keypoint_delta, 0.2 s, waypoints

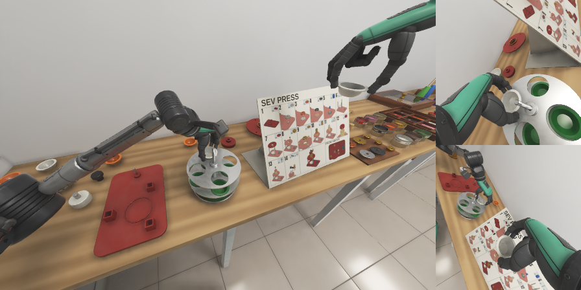R 302 102 337, 0 100 1, -82 -1 58, 53, tips 15 12 124, 24 79 126, 6 80 125, -10 40 62, -22 40 56. L -31 326 360, 1 100 2, -43 2 -90, 54, tips 15 -13 125, 24 -82 126, 6 -81 126, -10 -41 62, -21 -39 56. Base. Head 0 32. Camera 438, 0 64 77, 100 0 0

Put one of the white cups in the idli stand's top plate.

R500500499488499512511499494t500503500i500498500m500499499r500500501l500500500 L500500500503499504497499496t500499500i500500501m500502500r500500500l500500500 B500501499 E500499
